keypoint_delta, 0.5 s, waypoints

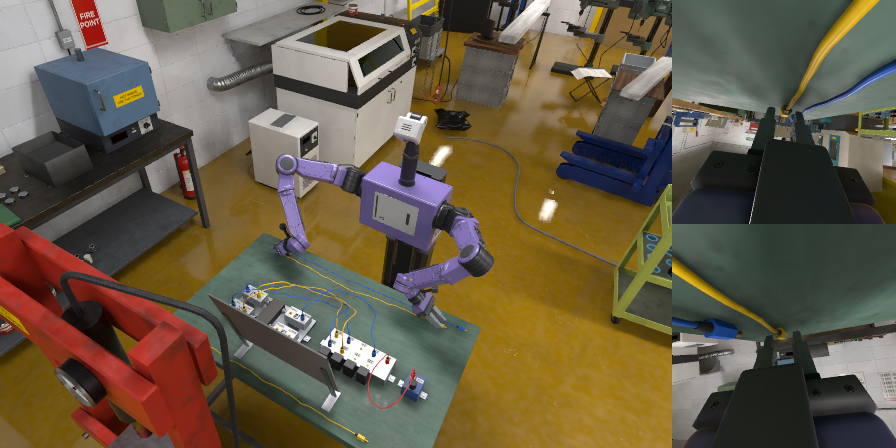R -255 1368 1454, -62 62 49, -62 1 -78, 26. L 437 1371 1049, 68 61 -40, 51 0 86, 26. Base. Camera 2244, 1 64 77, 100 -2 0

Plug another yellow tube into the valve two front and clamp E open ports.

R500508500501501501500501501 L501504500498503501498502501 B500500500
